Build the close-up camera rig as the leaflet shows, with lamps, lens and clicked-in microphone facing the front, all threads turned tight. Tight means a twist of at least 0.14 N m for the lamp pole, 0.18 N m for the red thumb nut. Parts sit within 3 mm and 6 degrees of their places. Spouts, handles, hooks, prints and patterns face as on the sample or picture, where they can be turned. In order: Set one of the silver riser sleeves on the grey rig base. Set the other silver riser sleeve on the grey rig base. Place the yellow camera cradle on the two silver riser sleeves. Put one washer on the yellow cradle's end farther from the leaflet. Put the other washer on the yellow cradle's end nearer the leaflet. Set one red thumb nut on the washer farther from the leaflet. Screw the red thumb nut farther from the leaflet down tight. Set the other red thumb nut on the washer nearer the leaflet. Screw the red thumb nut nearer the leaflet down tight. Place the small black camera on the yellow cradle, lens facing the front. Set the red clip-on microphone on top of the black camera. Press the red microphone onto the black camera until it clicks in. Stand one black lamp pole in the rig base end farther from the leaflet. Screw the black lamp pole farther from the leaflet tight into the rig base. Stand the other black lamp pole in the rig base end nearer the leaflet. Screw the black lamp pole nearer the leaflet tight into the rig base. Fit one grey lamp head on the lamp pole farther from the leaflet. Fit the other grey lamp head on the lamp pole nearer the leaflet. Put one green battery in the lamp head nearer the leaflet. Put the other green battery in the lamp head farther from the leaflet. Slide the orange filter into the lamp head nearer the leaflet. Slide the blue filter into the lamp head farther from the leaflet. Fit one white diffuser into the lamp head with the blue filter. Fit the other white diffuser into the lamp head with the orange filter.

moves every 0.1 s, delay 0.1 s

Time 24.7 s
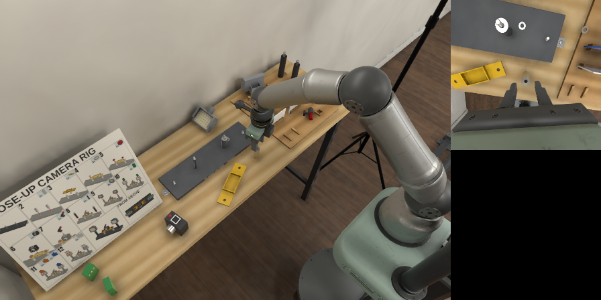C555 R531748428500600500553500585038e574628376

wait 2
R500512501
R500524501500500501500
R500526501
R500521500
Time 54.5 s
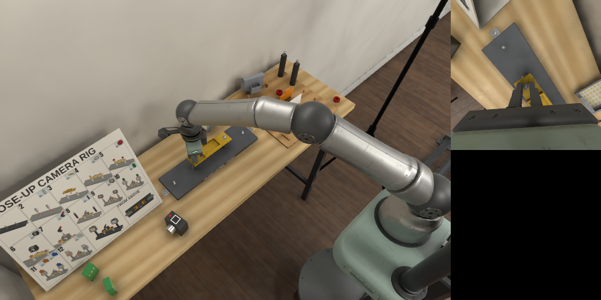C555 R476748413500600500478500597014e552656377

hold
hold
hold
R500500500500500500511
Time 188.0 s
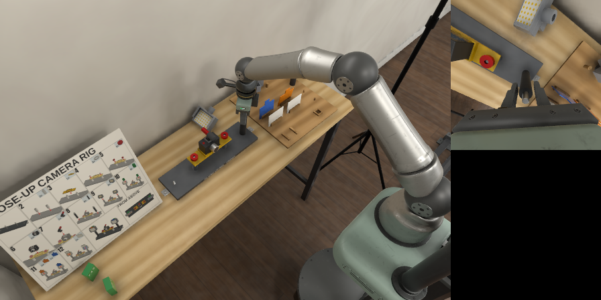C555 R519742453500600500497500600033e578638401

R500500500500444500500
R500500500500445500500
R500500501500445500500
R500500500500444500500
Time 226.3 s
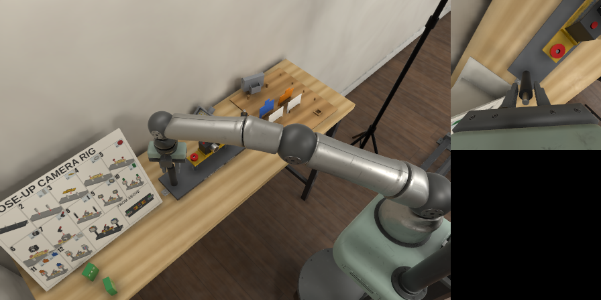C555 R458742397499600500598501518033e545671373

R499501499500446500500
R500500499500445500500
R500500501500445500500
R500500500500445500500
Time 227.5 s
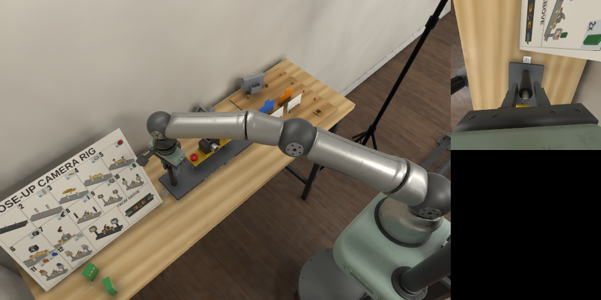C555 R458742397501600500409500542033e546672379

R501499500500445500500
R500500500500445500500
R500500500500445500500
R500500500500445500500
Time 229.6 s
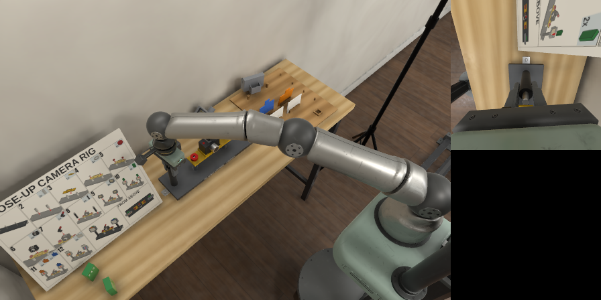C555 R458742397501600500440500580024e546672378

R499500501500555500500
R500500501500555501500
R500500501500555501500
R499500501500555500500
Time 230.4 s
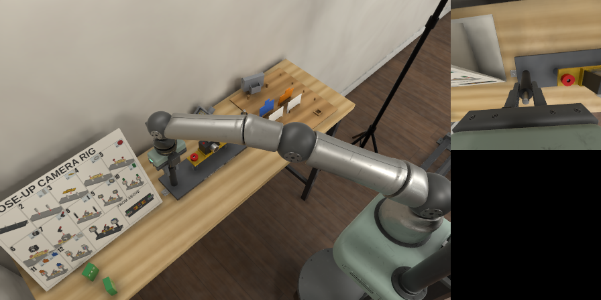C555 R458742397500600499586500551024e545671374

R500500501500555500500
R500500501500555500500
R500500501500555500500
R500500501501555500500
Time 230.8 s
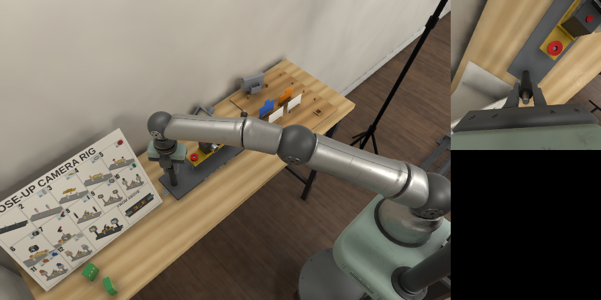C555 R458742397500600500595500469024e545671371

R501500501501554500500
R501500501501555501500
R501500501501551500500
R501500501500531500500
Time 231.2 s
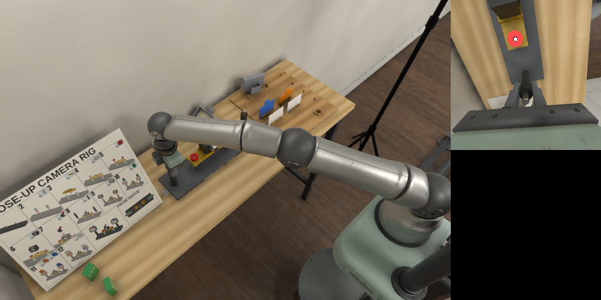C555 R458742397499600500541500409024e544671369

R501500501501511500500
hold
hold
R501500501501499500510
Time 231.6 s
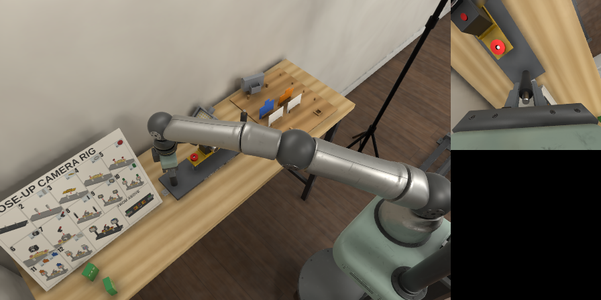C555 R459742397499600500523500403024e544671369

R501500501501499500509
hold
hold
R499501500500496500500
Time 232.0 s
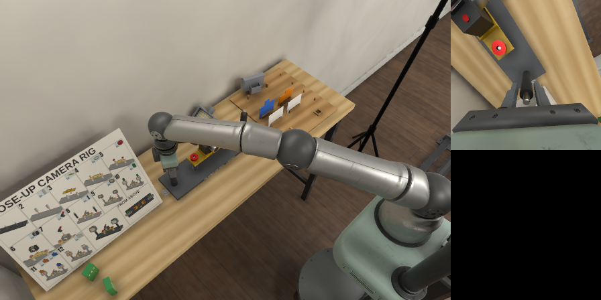C555 R459742397499600501523501403033e544671368

R500500500500477500500
R500500500500457500500e499499501
R500500500500449500500
R499501500500447500500
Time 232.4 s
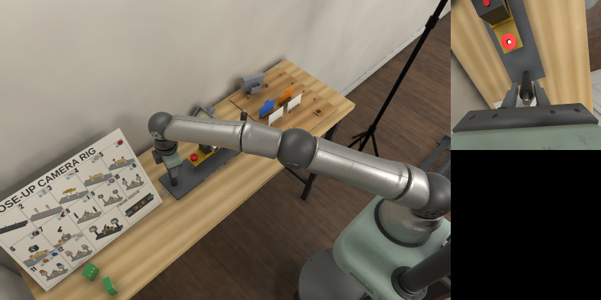C555 R459742397499600501563501422033e544670369

R500500500500447500500
R500499500500447499500
R500499500500447499500
R500501500500447500500
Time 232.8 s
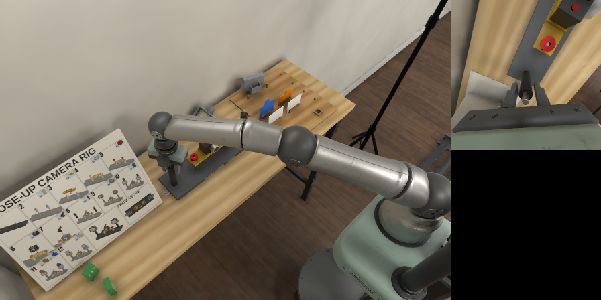C555 R458742397500600500600500492033e545671372

R500500500500447500500
R500500500500447500500
R499500500500447500500
R500499499500447500500
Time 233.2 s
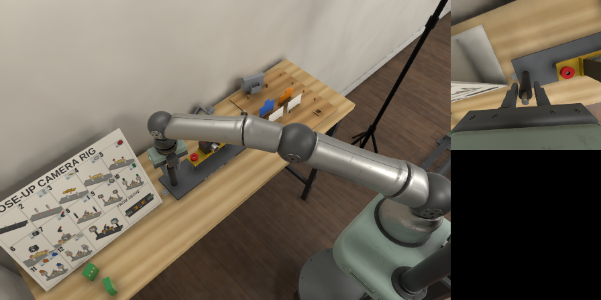C555 R458742397499600500574501568033e545671374

R500500500500447500500
R500501500500447500500
R500501500501447500500
R500500500501447500500
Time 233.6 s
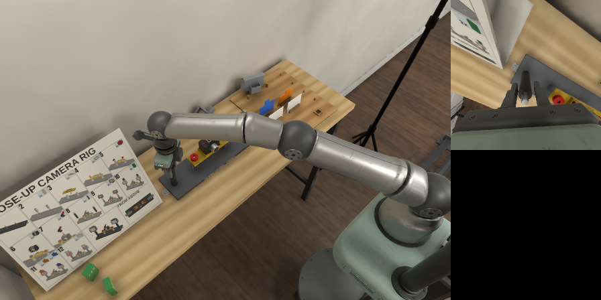C555 R458742397500600500501500600033e546671376

R500499499500447499500
R500500499500447499500
R500501500500447500500
R501500501500447500500
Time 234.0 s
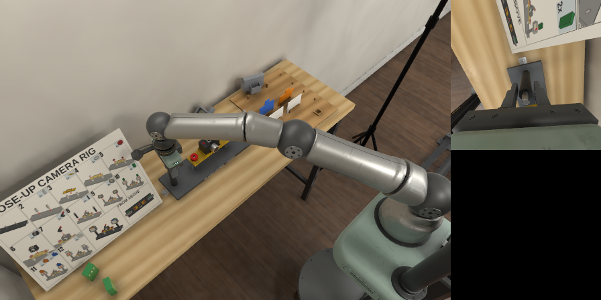C555 R458742396501600500428500569033e546672378

R501499500500447500500
R500500499500447500500
R500500500500447500500
R500500501500448500500
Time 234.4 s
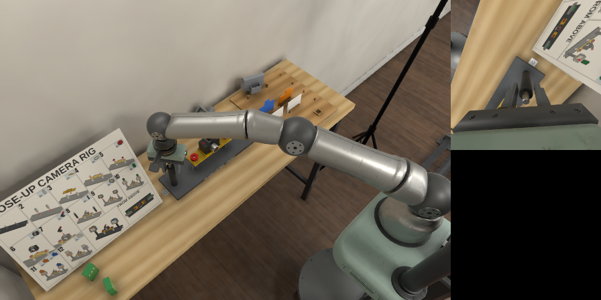C555 R459742397500600500400500495033e547672380

R500500500500447500500
R500500500500451500478
R501500500500470500500
R501500500500490500500
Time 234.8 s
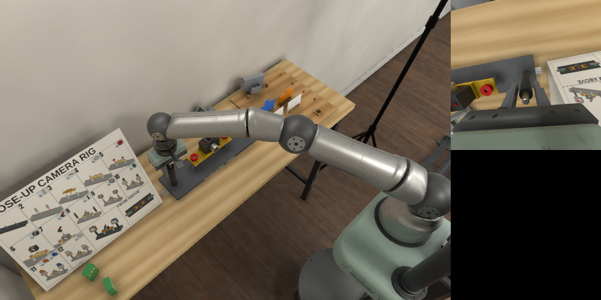C555 R459742397500600501429500429024e547672382

hold
hold
hold
R500500500500523500500
R500500500500546500500
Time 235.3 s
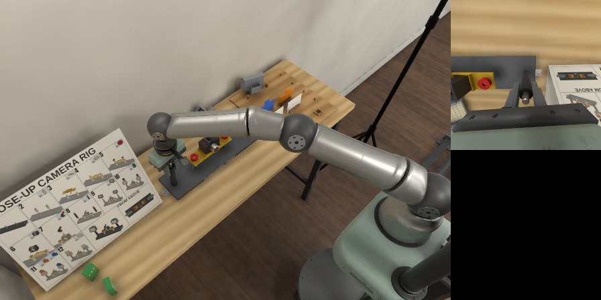C555 R459742397500600501429500430024e547672382

R500500500500553500500
R500500500500553500500
R500500500500553500500
R500500500500553500500
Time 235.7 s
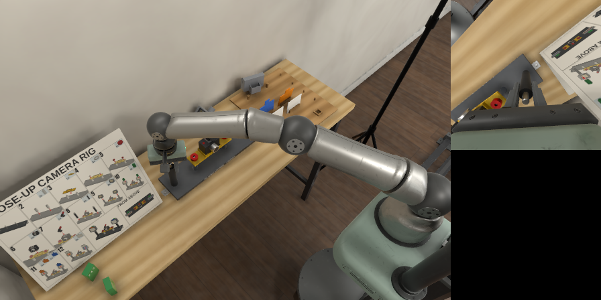C555 R458742397500600500400500502024e546672380

R500500500500553500500
R500500500500553500500
R500500500500553500500
R500500500500553500500
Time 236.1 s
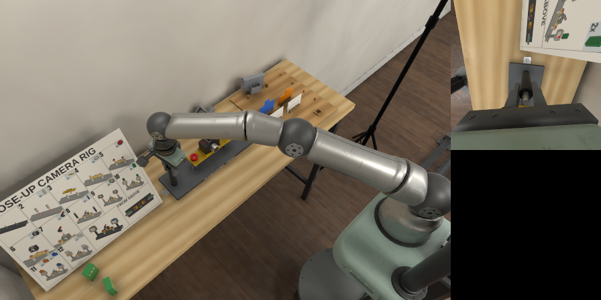C555 R458742397500600500433500574024e546672378

R500500501500553500500
R499500501500553500500
R499500501500553500500
R500500501500553500500
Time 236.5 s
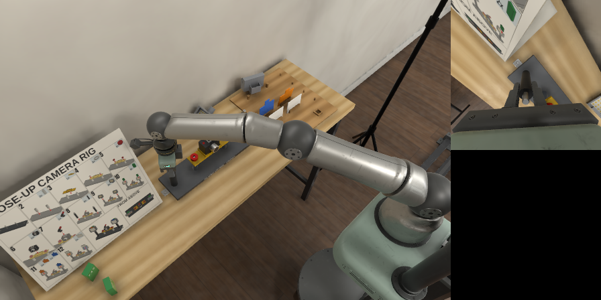C555 R458742397500600500508500600024e545672376

R500500501500553501500
R500500501500553500500
R500500501500553500500
R500500501500554501500
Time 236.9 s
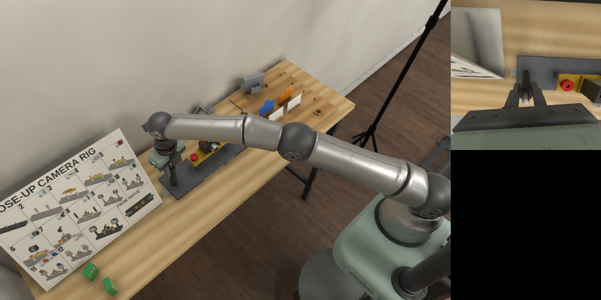C555 R458742397500600499578500563024e545671374

R500500501500553500500
R500500501500553500500
R500500501500553501500
R500500501500553500500
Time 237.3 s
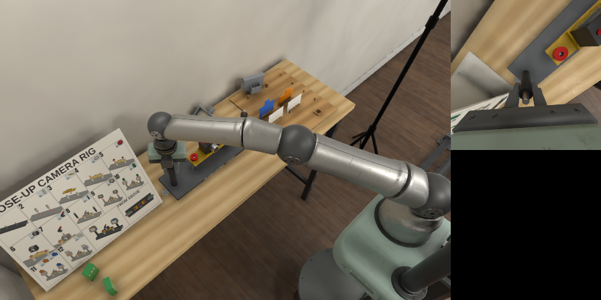C555 R458742397499600500599500486024e545671371

R500500501500554500500
R500500500500484501500
hold
hold
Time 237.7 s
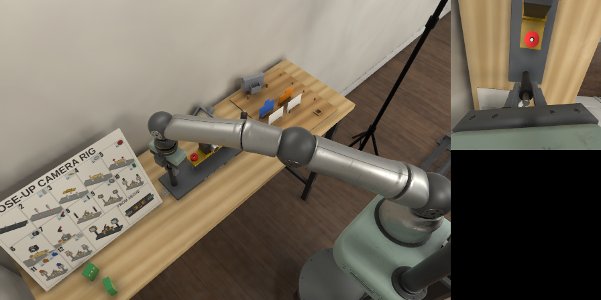C555 R459742397500600500593500463024e545671371

hold
hold
R500500498500514500500
R500500498500527500500
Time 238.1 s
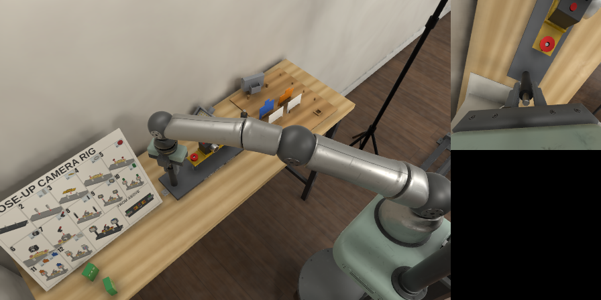C555 R459742397500600500595500468024e545671371

R500500498500532500500
R500500498500531500500
R500500498500520501500
hold
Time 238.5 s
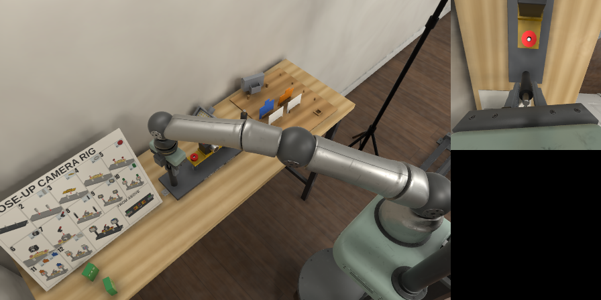C555 R459742397500600500572500431025e544670370

R500500499500503500500
hold
hold
R500500499500501500510
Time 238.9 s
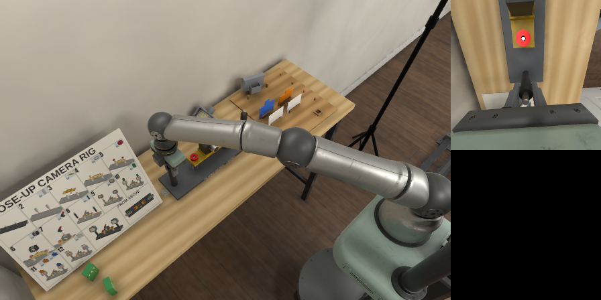C555 R459742397500600500571500429024e544671370

hold
hold
hold
R501497500
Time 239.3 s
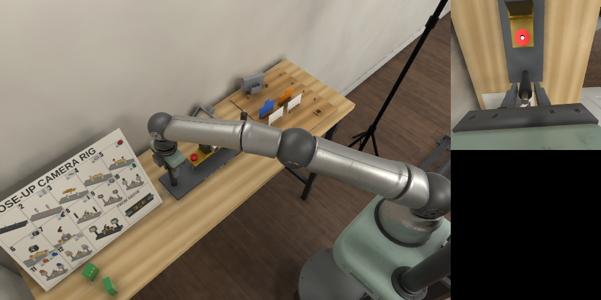C555 R459742397500600500570500429034e544671370

R501484500
R501469501
R502457504
R505453509500498500500
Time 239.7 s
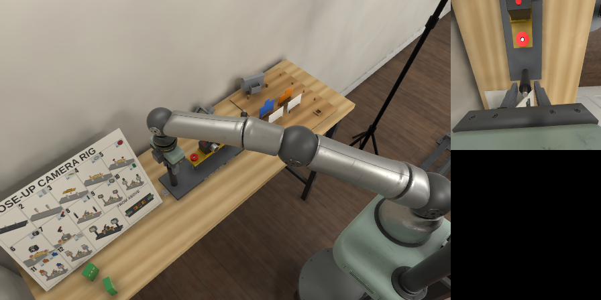C555 R459733397499600500570500429034e546667370

R512458519500494500500
R519467529501491500500
R524479537501489501500
R526490542501487501506
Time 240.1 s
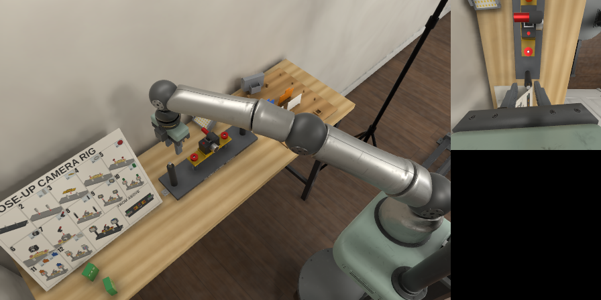C555 R465716407499600501577502436034e552656375

R527496544502486500500
R527497543502487500510
R528498543502487500500
R528499544502487500506
